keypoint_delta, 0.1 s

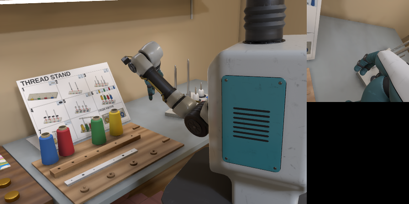R -27 371 1131, 0 100 0, 3 0 100, 60, tips 15 9 124, 24 84 126, 7 84 125, -10 40 66, -21 39 60. Base. Camera 523, -2 34 94, 100 5 0

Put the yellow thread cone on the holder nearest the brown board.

R440500464503500496498500505t500500500i500500500r500500500l500500500 B500500500
